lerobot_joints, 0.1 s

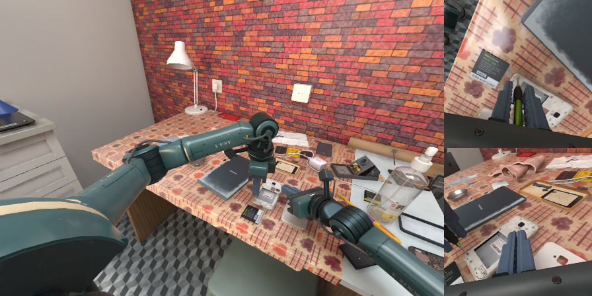R joints 58 14 -74 81 -140 23 19, 579 134 46, 54 77 -35, 82 -58 0, 1. L joints 70 38 -62 89 -106 104 157, 512 209 58, 0 -1 -100, 93 37 0, 17. Torso joints 252. Base. Head 35 30. Camera 102 51 454, 71 49 -51, 57 -82 0
{"right_j1.pos": 58.1, "right_j2.pos": 13.7, "right_j3.pos": -74.2, "right_j4.pos": 80.9, "right_j5.pos": -139.9, "right_j6.pos": 23.2, "right_j7.pos": 19.3, "right_grip.pos": 1, "left_j1.pos": 69.8, "left_j2.pos": 37.9, "left_j3.pos": -62.2, "left_j4.pos": 89.3, "left_j5.pos": -106.3, "left_j6.pos": 103.7, "left_j7.pos": 157.4, "left_grip.pos": 16, "t1.pos": 251.7, "forward.pos": 0.0, "left.pos": 0.0, "turn_left.pos": 0.0, "pan.pos": 35.0, "tilt.pos": 30.5}

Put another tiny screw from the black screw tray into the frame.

{"right_j1.pos": 58.2, "right_j2.pos": 13.6, "right_j3.pos": -74.3, "right_j4.pos": 80.6, "right_j5.pos": -139.6, "right_j6.pos": 23.1, "right_j7.pos": 19.2, "right_grip.pos": 0, "left_j1.pos": 69.9, "left_j2.pos": 38.2, "left_j3.pos": -63.7, "left_j4.pos": 89.1, "left_j5.pos": -106.0, "left_j6.pos": 102.4, "left_j7.pos": 142.4, "left_grip.pos": 0, "t1.pos": 251.2, "forward.pos": -0.1, "left.pos": 0.1, "turn_left.pos": 0.0, "pan.pos": 35.0, "tilt.pos": 30.5}
